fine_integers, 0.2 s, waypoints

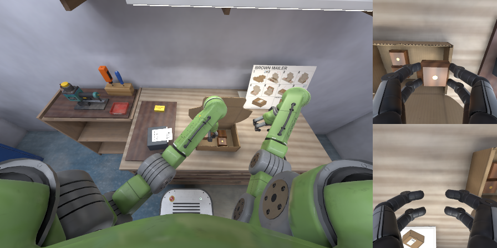R 471 -417 124, 4 0 -100, 0 100 0, 37, tips 18 -26 130, 18 26 130, -18 26 131, -18 -26 131. L 433 -85 117, 9 0 -100, 3 100 1, 50, tips 19 34 146, 18 -33 146, -18 -33 146, -18 33 146. Base. Head 0 57. Camera 103 28 728, 54 -1 -84, 0 -100 2
47113,-41682,12375,-9,31005,-30,3679,1801,-2629,13023,1842,2650,13035,-1842,2565,13054,-1842,-2557,13053,43343,-8484,11704,514,30469,69,5026,1872,3357,14638,1842,-3269,14615,-1842,-3287,14608,-1842,3337,14637,0,0,0,16,9946

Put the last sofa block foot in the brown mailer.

47105,-41673,12382,-5,30996,6,3675,1800,-2632,13015,1842,2655,13044,-1842,2558,13062,-1842,-2508,12996,43324,-11881,11467,534,30455,-64,3532,1870,1737,14250,1842,-882,13971,-1842,-896,13966,-1842,885,13976,-11,2,1,10,9930
